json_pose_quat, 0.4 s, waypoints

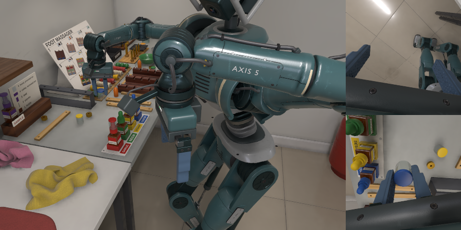R 427 -287 171, 0 -7 -100, 98 -17 1, 29. L 305 396 373, 0 0 -100, 0 -100 0, 110. Base. Camera 423 839 753, -21 -82 -53, -97 25 1
{"right": {"position": [0.427, -0.287, 0.171], "rotation": [0.025, 0.766, 0.642, -0.022], "gripper": 0.029}, "left": {"position": [0.305, 0.396, 0.373], "rotation": [0.000, 1.000, 0.000, 0.000], "gripper": 0.110}, "base": [0.000, 0.000, 0.000]}

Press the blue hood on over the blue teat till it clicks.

{"right": {"position": [0.328, -0.309, 0.168], "rotation": [0.029, 0.765, 0.642, -0.034], "gripper": 0.024}}
